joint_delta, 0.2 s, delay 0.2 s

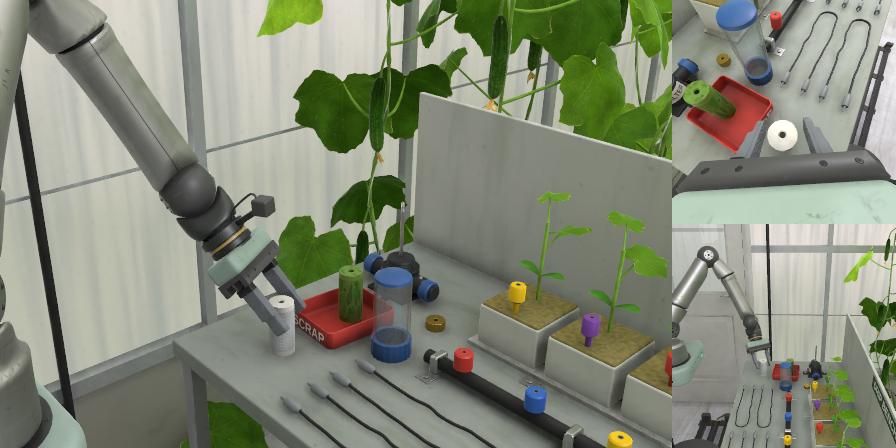R joints -51 37 -36 129 -55 24 -46, 475 9 61, 32 -56 -76, -87 -49 0, 54. Torso joints 581. Base. Camera -135 -781 653, 60 68 -41, 75 -66 0

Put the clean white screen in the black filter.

R499516497499494485514500 B500500500
